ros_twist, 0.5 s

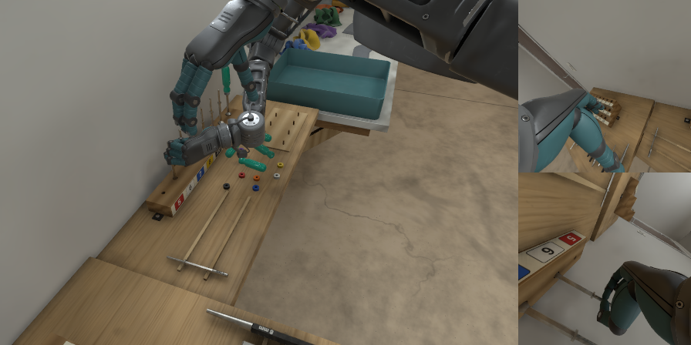R 489 -335 141, 53 -84 -12, 84 54 0, 0, tips 18 37 106, 20 53 108, 6 45 63, -10 43 55. L 515 -7 422, 0 0 -100, -100 0 0, 96, tips 15 12 123, 21 -106 124, 4 -106 125, -13 -107 122. Base. Camera 733 369 667, -46 -60 -65, -79 61 0

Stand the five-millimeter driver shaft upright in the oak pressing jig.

right_twist: {linear: {x: 0.000, y: 0.000, z: 0.000}, angular: {x: 0.00, y: 0.00, z: 0.00}}
right_gripper: {position: 0.005}
right_thumb: {thumb_x: 0.000, thumb_y: -0.005, thumb_z: 0.000}
right_index: {index_x: -0.002, index_y: 0.013, index_z: 0.001}
right_middle: {middle_x: 0.000, middle_y: -0.003, middle_z: 0.017}
right_ring: {ring_x: 0.000, ring_y: -0.005, ring_z: 0.016}
left_twist: {linear: {x: 0.000, y: 0.000, z: 0.000}, angular: {x: 0.00, y: 0.00, z: 0.00}}
left_gripper: {position: 0.096}
left_thumb: {thumb_x: 0.000, thumb_y: 0.000, thumb_z: 0.000}
left_index: {index_x: 0.000, index_y: 0.000, index_z: 0.000}
left_middle: {middle_x: 0.000, middle_y: 0.000, middle_z: 0.000}
left_ring: {ring_x: 0.000, ring_y: 0.000, ring_z: 0.000}
cmd_vel: {linear: {x: 0.000, y: 0.000}, angular: {z: 0.000}}
